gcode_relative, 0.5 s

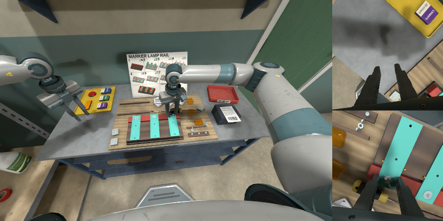R 544 -88 70, 0 0 -100, -23 97 0, 40. L 517 368 148, 0 0 -100, 78 -62 0, 33. Base. Camera 133 -7 580, 65 -7 -76, -11 -99 0

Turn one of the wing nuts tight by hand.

T1 G91 G1 X0.4 Y0.2 Z-0.5 A0.2 B0.0 C-41.8 S4.7
